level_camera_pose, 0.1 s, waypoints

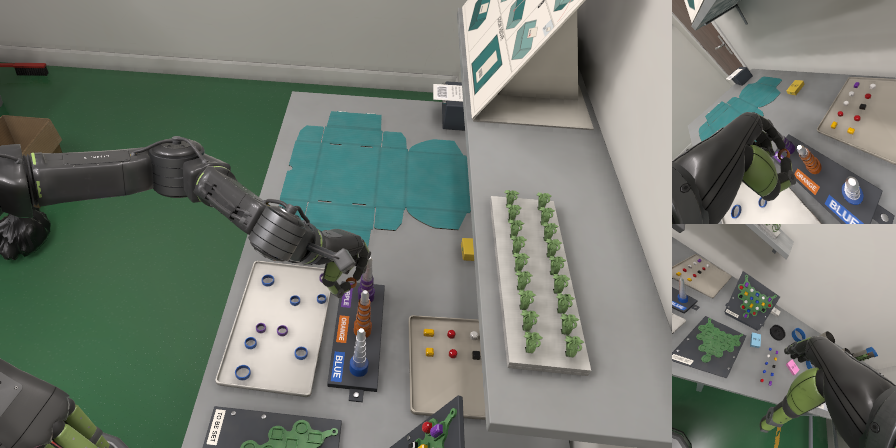R -270 579 280, 0 100 0, 95 0 -30, 96, tips 15 -12 123, 21 106 124, 4 106 125, -13 107 122, -28 104 102. L 37 785 671, 20 98 -7, -60 6 -80, 6, tips 18 -31 107, 18 -61 109, 7 -44 68, -10 -41 61, -21 -40 55. Base. Camera 913, 1 69 72, 100 -1 0
R432645320500600500595500470096t500500500i500500500m500500500r500500500l500500500 L509696418520598493440506420006t500500500i500500500m500500500r500500500l500500500 B500500500

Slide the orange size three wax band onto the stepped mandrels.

L514695416520598491440505421002t500498499i500504498 B500501500
